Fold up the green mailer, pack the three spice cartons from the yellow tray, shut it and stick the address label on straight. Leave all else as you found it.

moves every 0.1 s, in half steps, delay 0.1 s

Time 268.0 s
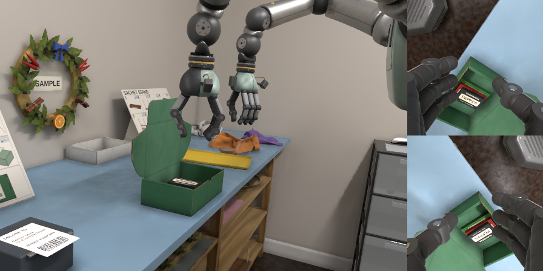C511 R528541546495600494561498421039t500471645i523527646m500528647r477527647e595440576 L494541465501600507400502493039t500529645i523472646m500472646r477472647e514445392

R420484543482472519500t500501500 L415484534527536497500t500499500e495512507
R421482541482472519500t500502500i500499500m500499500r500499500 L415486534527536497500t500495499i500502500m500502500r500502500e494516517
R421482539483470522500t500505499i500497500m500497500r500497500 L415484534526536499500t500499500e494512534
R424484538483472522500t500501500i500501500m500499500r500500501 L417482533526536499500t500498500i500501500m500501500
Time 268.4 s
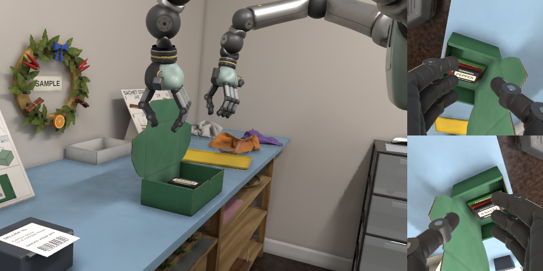C511 R510537555484596478577498436035t500473645i523526646m500526647r477526647e594443577 L474538473508596525402502521034t500526644i523473646m500474646r477474646e513447395

R425490536485476518500t500503500i500499500m500498500r500498500 L421488534524534498500t500495499i500503500m500503500r500503499
R427518518489484511500t500500501i500499500 L436518545515520499500t500500501i500502500m500502500r500501500
R434546499t500502500r500498499 L455546552506506500500t500497500r500502500
R456558486t500509498i500495499m500495499r500494499 L481560540t500490497i500505499m500505499r500506499
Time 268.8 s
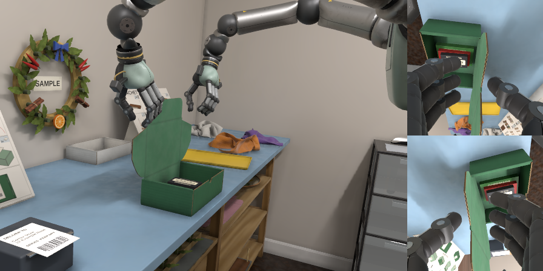C511 R493541559480593468585500447031t500475645i523525646m500524647r477524647e583451570 L460541483514593535407500537031t500524645i523476646m500476646r477476646e512454411

R480552480t500503500i500498500m500497500r500497500 L502554524t500498500i500502500m500502500r500502500
R493548478t500503500i500496500m500495500r500496500 L513548516t500498501i500504501m500504501r500504501
R497544480t500502501i500496501m500496501r500496501 L516544514t500499502i500503501m500503501r500503501
R499528487t500504500m500496500r500496500 L509530510t500497501i500504500m500504500r500504500
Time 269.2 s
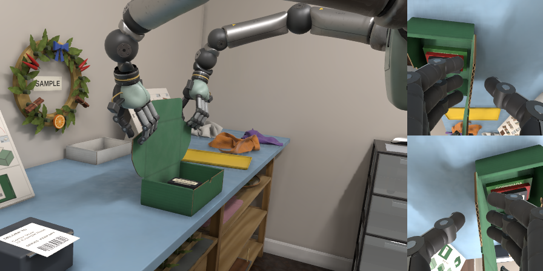C511 R490552555480593468584500446022t500479645i523521646m500519647r477520646e578459567 L461553487513593535407500536023t500520645i523479647m500479647r477480647e511462416

Rt500504500i500496500m500495500r500495500 L503510503t500496500i500505500m500505500r500505500
Rt500505500i500495500m500494500r500495500 Lt500495500i500505500m500505500r500505500
Rt500504500i500495500r500495500 Lt500495500i500505500m500505500r500505500
Rt500504500i500495500m500495500r500495500 Lt500495500i500505500m500505500r500505500
